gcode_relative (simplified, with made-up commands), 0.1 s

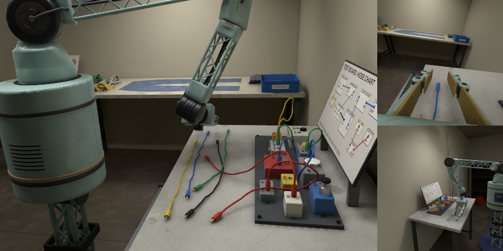R 515 -430 56, 91 -5 -42, -6 -100 0, 52. Base. Camera -886 -612 501, 93 18 -31, 17 -98 -5

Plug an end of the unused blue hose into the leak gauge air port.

G91 G1 X-1.0 Y-0.1 Z-4.1 A0.0 B0.0 C0.0 S22.4
